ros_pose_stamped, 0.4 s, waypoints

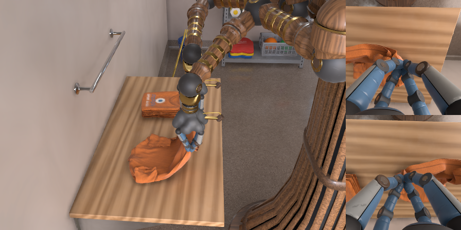R 486 -131 191, 0 4 -100, 72 69 3, 3, tips 0 -10 180, 14 0 180, 0 12 180, -10 0 181. L 490 94 192, 0 -3 -100, -69 72 -3, 2, tips 0 8 181, 10 -1 179, 1 -13 177, -6 -3 182. Base. Camera 471 1145 1080, 6 -82 -57, -100 -6 -3
right_pose: {position: {x: 0.4857, y: -0.1315, z: 0.1915}, orientation: {x: -0.392, y: -0.920, z: -0.017, w: 0.008}}
right_gripper: {position: 0.0029}
right_thumb: {thumb_x: 0.0000, thumb_y: -0.0100, thumb_z: 0.1803}
right_index: {index_x: 0.0136, index_y: 0.0000, index_z: 0.1798}
right_middle: {middle_x: 0.0000, middle_y: 0.0124, middle_z: 0.1797}
right_ring: {ring_x: -0.0101, ring_y: -0.0002, ring_z: 0.1808}
left_pose: {position: {x: 0.4899, y: 0.0935, z: 0.1920}, orientation: {x: 0.372, y: -0.928, z: 0.016, w: 0.006}}
left_gripper: {position: 0.0015}
left_thumb: {thumb_x: 0.0000, thumb_y: 0.0080, thumb_z: 0.1805}
left_index: {index_x: 0.0098, index_y: -0.0005, index_z: 0.1788}
left_middle: {middle_x: 0.0015, middle_y: -0.0131, middle_z: 0.1773}
left_ring: {ring_x: -0.0061, ring_y: -0.0031, ring_z: 0.1820}
base: {forward: 0.0000, left: 0.0000, turn_left: 0.000}

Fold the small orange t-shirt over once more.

right_pose: {position: {x: 0.4458, y: -0.1338, z: 0.1515}, orientation: {x: -0.392, y: -0.920, z: -0.025, w: -0.015}}
right_gripper: {position: 0.0000}
right_thumb: {thumb_x: 0.0000, thumb_y: 0.0178, thumb_z: 0.1610}
right_index: {index_x: -0.0230, index_y: 0.0003, index_z: 0.1530}
right_middle: {middle_x: -0.0003, middle_y: -0.0234, middle_z: 0.1530}
right_ring: {ring_x: 0.0290, ring_y: 0.0001, ring_z: 0.1511}
left_pose: {position: {x: 0.4500, y: 0.0912, z: 0.1520}, orientation: {x: 0.372, y: -0.928, z: 0.022, w: -0.010}}
left_gripper: {position: 0.0000}
left_thumb: {thumb_x: 0.0000, thumb_y: -0.0205, thumb_z: 0.1606}
left_index: {index_x: -0.0250, index_y: -0.0001, index_z: 0.1528}
left_middle: {middle_x: -0.0003, middle_y: 0.0180, middle_z: 0.1552}
left_ring: {ring_x: 0.0365, ring_y: 0.0000, ring_z: 0.1521}
base: {forward: 0.0006, left: 0.0000, turn_left: 0.000}
